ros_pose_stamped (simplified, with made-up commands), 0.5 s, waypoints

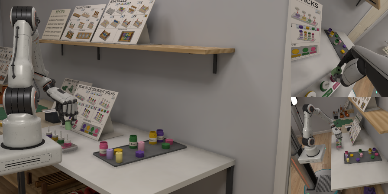R 386 310 142, 4 -4 -100, 64 -77 6, 15, tips 21 41 177, 22 89 178, 9 64 89, -15 61 79, -31 60 72. Base. Camera -337 -1416 626, 57 80 -19, 82 -58 1
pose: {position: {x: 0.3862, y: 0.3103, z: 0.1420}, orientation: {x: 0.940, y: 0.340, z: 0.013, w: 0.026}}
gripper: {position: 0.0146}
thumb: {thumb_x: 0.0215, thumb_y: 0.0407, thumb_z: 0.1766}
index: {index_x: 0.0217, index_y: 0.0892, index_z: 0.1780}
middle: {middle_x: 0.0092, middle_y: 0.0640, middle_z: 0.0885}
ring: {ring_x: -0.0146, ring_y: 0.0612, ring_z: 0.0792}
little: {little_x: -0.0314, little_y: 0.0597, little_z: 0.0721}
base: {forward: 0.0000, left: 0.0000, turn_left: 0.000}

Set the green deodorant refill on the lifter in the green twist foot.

pose: {position: {x: 0.3570, y: 0.3452, z: 0.1376}, orientation: {x: 0.941, y: 0.338, z: 0.007, w: 0.013}}
gripper: {position: 0.0000}
thumb: {thumb_x: 0.0223, thumb_y: 0.0495, thumb_z: 0.1746}
index: {index_x: 0.0235, index_y: 0.0809, index_z: 0.1760}
middle: {middle_x: 0.0089, middle_y: 0.0637, middle_z: 0.0888}
ring: {ring_x: -0.0145, ring_y: 0.0610, ring_z: 0.0793}
little: {little_x: -0.0308, little_y: 0.0596, little_z: 0.0721}
base: {forward: 0.0002, left: -0.0003, turn_left: 0.000}
